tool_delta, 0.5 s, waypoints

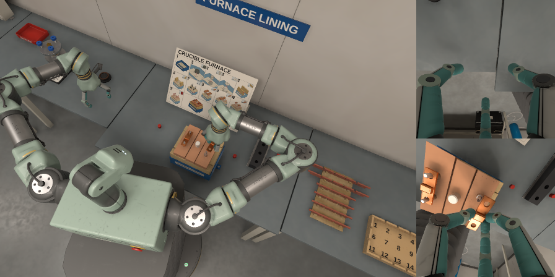R 87 965 459, 0 100 0, 87 0 -49, 14, tips 0 -29 145, 7 4 146, -7 3 146. L -465 1012 714, 0 100 0, 99 0 10, 90, tips 0 54 147, 46 -27 147, -46 -27 147. Base. Camera 1953, 5 89 45, 100 -6 0

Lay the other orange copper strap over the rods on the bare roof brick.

R492488501500500492487t500514495i497491496m503491496 L499501499500500500501t500501500i500500500m500500500 B500500501
